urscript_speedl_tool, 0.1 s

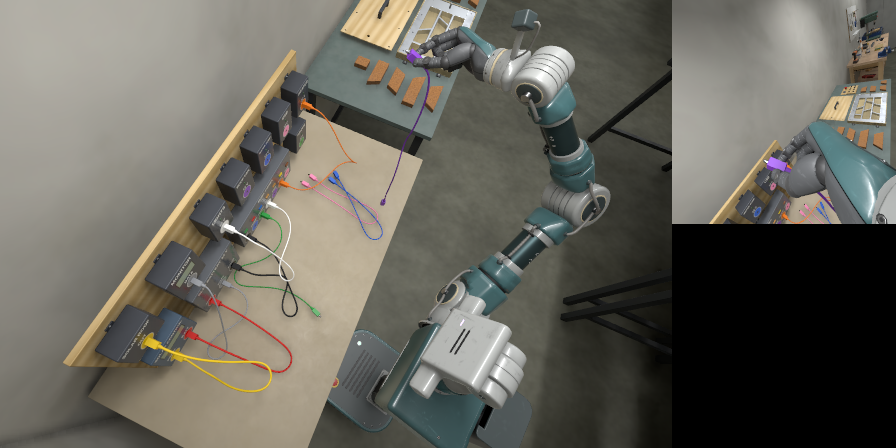R 207 467 563, -86 49 10, 11 -1 99, 2, tips 17 35 124, 16 59 125, 7 45 63, -11 44 55, -23 42 51. Base. Camera 1211, 8 91 40, 100 -9 0

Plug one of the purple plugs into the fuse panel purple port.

speedl(in_tool([-0.007, -0.169, 0.148, 0.59, 0.02, -0.33]), a=5)
rq_move(255)
set_thumb([-0.005, -0.012, -0.001])
set_index([-0.001, -0.012, -0.006])
set_middle([0.000, 0.000, 0.000])
set_ring([0.000, 0.000, 0.000])
set_little([0.000, 0.000, 0.000])
set_base([0.000, 0.000, 0.00])
